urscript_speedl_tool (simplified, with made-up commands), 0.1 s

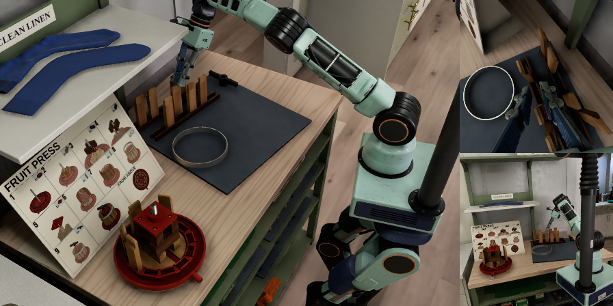R -163 939 1358, -36 88 -31, -66 -1 75, 20. Base. Camera 1108, 0 68 73, 100 0 0

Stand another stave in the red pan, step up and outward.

speedl(in_tool([-0.005, 0.014, -0.002, 0.00, 0.00, 0.00]), a=5)
rq_move(218)
set_base([0.000, 0.000, 0.00])
